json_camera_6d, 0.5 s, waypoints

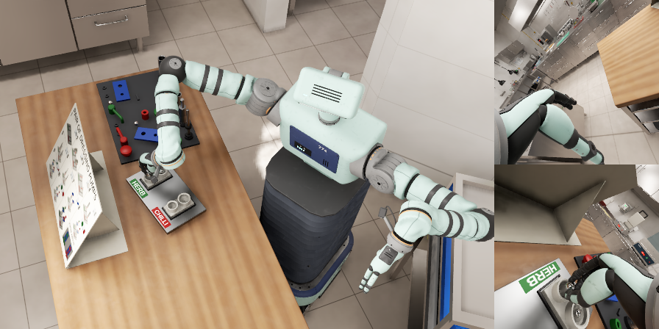R -327 28 1789, -7 58 81, -78 -54 33, 8, tips 12 27 104, 18 51 106, 3 45 105. L 329 288 1401, -6 59 81, 62 -61 49, 81, tips 13 10 103, 18 -89 104, 3 -90 105. Base. Camera 1544, 6 -59 -81
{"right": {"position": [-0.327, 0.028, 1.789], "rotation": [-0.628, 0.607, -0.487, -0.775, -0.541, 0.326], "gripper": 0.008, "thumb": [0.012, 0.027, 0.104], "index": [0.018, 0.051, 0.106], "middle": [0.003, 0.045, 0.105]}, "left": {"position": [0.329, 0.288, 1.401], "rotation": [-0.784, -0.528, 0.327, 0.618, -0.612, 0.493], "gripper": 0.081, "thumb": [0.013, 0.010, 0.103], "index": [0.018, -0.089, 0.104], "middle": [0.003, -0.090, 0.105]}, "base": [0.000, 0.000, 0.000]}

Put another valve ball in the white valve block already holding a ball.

{"right": {"position": [-0.327, 0.032, 1.791], "rotation": [-0.616, 0.614, -0.493, -0.786, -0.527, 0.325], "gripper": 0.000, "thumb": [0.013, 0.033, 0.103], "index": [0.017, 0.046, 0.104], "middle": [0.003, 0.045, 0.104]}, "left": {"position": [0.329, 0.286, 1.401], "rotation": [-0.784, -0.528, 0.327, 0.618, -0.611, 0.494], "gripper": 0.081, "thumb": [0.013, 0.010, 0.103], "index": [0.018, -0.089, 0.104], "middle": [0.003, -0.090, 0.105]}, "base": [0.000, 0.000, 0.000]}
